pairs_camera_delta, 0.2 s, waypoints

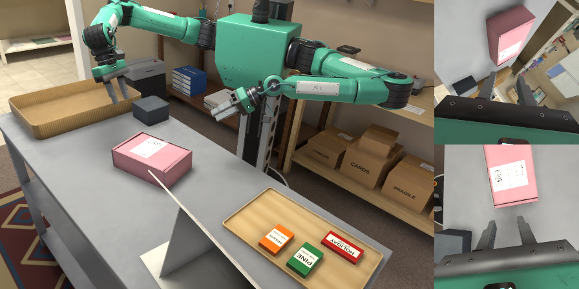R -331 -159 1115, 24 89 38, -50 45 -74, 40. L 0 -99 1093, -88 43 18, -32 -27 -91, 39. Base. Camera 1528, 6 -84 -55

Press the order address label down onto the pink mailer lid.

R: position x=+18 y=+15 z=+4 rotation rx=+0.4 ry=+0.1 rz=-0.1 grip=-30 | L: position x=+0 y=+0 z=+0 | base forward=+0 left=+0 turn_left=+0.0
